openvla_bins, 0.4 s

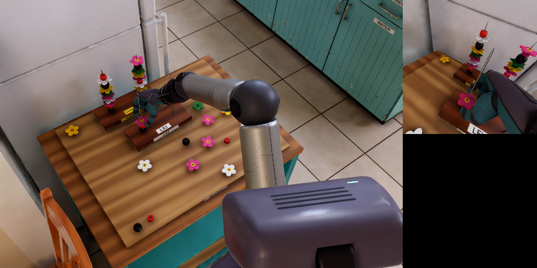R -189 -49 1312, -31 74 60, -71 -60 37, 22, tips 16 21 124, 15 70 125, 7 45 66, -10 42 59, -22 41 54. Base. Camera 1141, 2 -59 -81

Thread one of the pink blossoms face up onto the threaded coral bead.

128 128 128 128 128 128 19 128 126 128 128 130 129 128 128 128 128 128 128 128 128 128 128 128 128
